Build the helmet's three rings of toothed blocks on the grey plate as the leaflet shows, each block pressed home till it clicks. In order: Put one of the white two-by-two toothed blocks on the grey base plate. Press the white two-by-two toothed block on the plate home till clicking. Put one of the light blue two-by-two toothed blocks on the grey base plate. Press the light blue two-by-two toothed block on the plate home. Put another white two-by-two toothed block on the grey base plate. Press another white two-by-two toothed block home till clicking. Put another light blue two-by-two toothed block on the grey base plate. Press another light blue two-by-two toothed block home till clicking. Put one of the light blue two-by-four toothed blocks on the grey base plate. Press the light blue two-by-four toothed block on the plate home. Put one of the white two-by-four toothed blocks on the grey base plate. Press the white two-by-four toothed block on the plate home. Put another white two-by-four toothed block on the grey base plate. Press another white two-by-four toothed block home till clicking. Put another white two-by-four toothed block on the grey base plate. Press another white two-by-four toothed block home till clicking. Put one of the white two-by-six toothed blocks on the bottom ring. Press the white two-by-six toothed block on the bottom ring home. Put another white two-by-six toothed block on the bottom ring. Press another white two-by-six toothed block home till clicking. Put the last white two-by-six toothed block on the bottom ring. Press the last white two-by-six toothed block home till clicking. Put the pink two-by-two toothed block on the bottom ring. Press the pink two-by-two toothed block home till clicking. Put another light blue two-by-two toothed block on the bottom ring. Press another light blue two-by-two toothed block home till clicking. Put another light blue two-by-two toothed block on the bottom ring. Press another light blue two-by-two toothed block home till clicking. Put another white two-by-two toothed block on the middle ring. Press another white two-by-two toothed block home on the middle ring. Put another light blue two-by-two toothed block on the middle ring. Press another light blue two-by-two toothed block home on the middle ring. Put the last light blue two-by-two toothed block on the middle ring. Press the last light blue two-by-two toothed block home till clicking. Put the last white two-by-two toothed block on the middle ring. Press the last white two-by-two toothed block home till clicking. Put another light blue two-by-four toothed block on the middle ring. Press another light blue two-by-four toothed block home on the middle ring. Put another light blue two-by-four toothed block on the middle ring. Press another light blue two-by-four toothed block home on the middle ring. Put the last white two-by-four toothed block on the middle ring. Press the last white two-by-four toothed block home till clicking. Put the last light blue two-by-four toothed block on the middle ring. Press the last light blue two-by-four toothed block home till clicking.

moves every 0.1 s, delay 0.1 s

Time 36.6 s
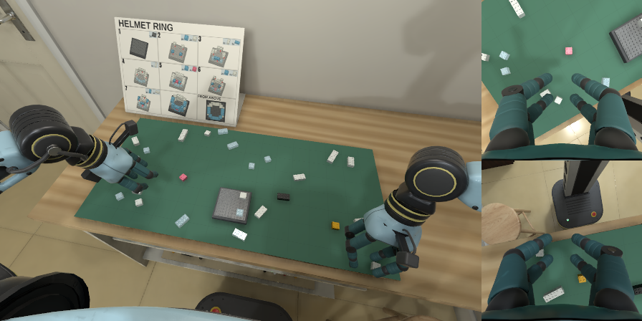C553 R565620275484593467407498538027t519478631i519522631m481521631r481478631e624548244 L441611323526593527574500433027t519522631i519479631m481479631r481521631e375569251 E510553

R525520489
R512515494
R505510498
R501505499500500499500
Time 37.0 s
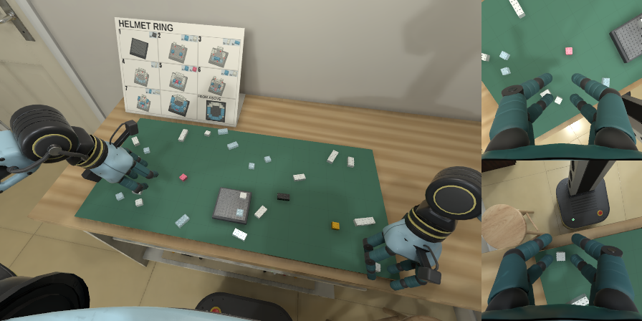C553 R573627271484593466408499540027t519478631i519522631m481521631r481478631e626551232 L441612323526593527574500433027t519522631i519479631m481479631r481521631e375569252 E510553

hold
hold
hold
R501506499500499500500t500506500i500495500m500495500r500505500
R501511499
